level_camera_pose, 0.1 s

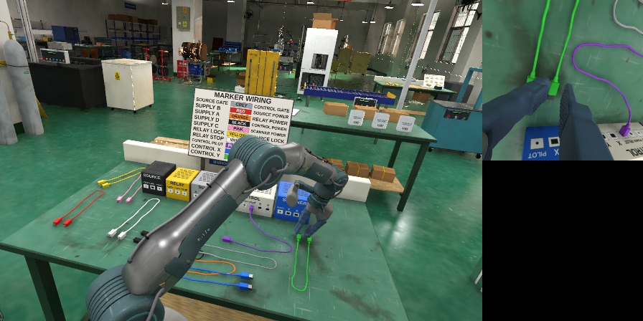R 268 632 801, -27 96 7, -93 -28 26, 21. Base. Camera 1481, 3 41 91, 100 -8 0
R567658450473596507407472526021 B500500500

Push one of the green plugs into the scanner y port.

R566663450
